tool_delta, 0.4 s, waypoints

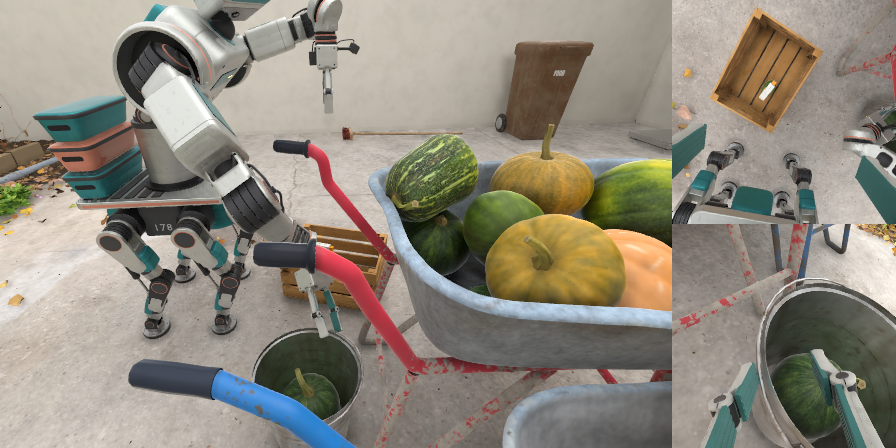R -30 720 657, 31 64 -71, -57 -47 -67, 56. L -30 209 1091, 0 100 0, 6 0 -100, 144. Camera 1001, -1 50 86, 100 2 0

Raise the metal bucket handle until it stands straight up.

R512518486490509522499 L500500500
